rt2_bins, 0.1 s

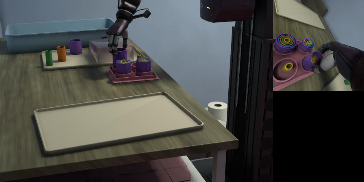R 449 -27 91, 3 2 -100, 73 68 3, 47, tips 13 10 104, 20 70 105, 5 69 105, -8 36 47, -18 35 43. Base. Camera 749 1438 475, -23 -91 -34, -97 25 -2

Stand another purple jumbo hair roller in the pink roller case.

0 128 128 126 128 128 128 153 128 128 128 128 128 128 128 128 128 128 128 128 128 128 128 128 128 128
